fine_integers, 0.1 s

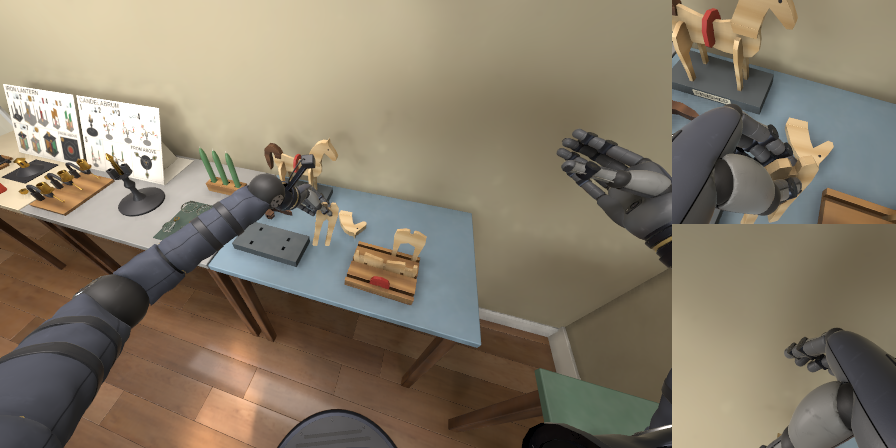R 422 -374 492, 68 71 15, 73 -68 -9, 96, tips 15 -12 123, 21 106 124, 4 106 125, -13 107 122, -28 104 102. L 634 -24 193, -6 -66 -75, -97 -14 20, 4, tips 15 -39 125, 22 -58 125, 4 -58 126, -12 -59 122, -28 -70 109. Base. Camera 129 -6 692, 67 -6 -74, -8 -100 0
42186,-37421,49183,-15955,-5989,-17927,9600,1494,-1201,12307,2112,10563,12425,394,10631,12533,-1255,10666,12163,-2815,10435,10224,63380,-2373,19338,19358,-15595,5266,410,1533,-3855,12503,2214,-5757,12461,363,-5772,12617,-1232,-5921,12165,-2766,-7032,10945,0,0,0

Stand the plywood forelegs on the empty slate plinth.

42195,-37480,49175,-15960,-5980,-17928,9600,1492,-1200,12307,2113,10562,12425,393,10631,12533,-1256,10666,12164,-2816,10434,10224,64059,2080,19496,22183,-13107,6759,0,1537,-5507,11910,2137,-5035,12198,409,-5138,12347,-1275,-5914,12205,-2751,-7103,10943,0,0,-1
